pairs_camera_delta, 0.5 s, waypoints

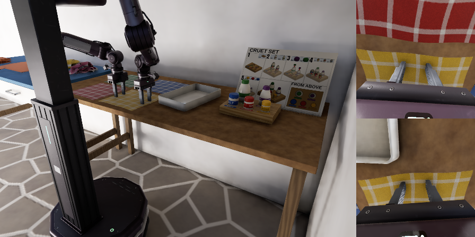R -172 -97 1244, 1 91 41, -58 34 -74, 46. L -339 -145 1354, 1 91 41, 58 -34 74, 46. Base. Camera 1232, -1 -91 -41

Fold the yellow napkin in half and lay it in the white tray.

R: position x=+1 y=+0 z=+1 rotation rx=+0.0 ry=+0.1 rz=+0.0 grip=-2 | L: position x=+0 y=+1 z=+0 rotation rx=+0.0 ry=+0.0 rz=+0.0 grip=-3 | base forward=+0 left=+0 turn_left=+0.0
